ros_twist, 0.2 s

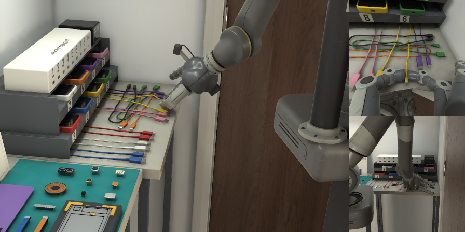R 445 375 858, 37 60 -71, 89 -45 8, 1, tips 0 -14 157, 30 120 161, 0 10 158, -30 117 163. Base. Camera -944 607 1415, 90 -17 -39, -17 -99 4

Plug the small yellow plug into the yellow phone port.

twist: {linear: {x: -0.006, y: 0.006, z: 0.016}, angular: {x: -0.39, y: 0.13, z: -0.11}}
gripper: {position: 0.000}
thumb: {thumb_x: 0.000, thumb_y: -0.006, thumb_z: 0.010}
index: {index_x: 0.000, index_y: -0.028, index_z: 0.019}
middle: {middle_x: 0.000, middle_y: 0.019, middle_z: 0.020}
ring: {ring_x: 0.000, ring_y: -0.041, ring_z: 0.032}
cmd_vel: {linear: {x: 0.000, y: 0.000}, angular: {z: 0.00}}
